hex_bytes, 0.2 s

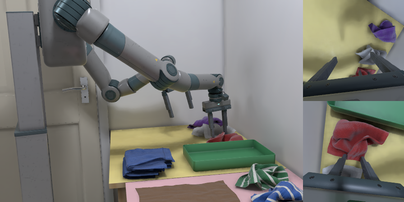R 308 462 1648, 8 100 4, -97 8 -22, 54. L 138 365 1764, 24 97 0, 79 -19 58, 127. Base. Camera 1267, -1 17 99, 100 5 0

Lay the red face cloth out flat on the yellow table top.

8037F88007E87FC8039AF800800800800800800030800800800
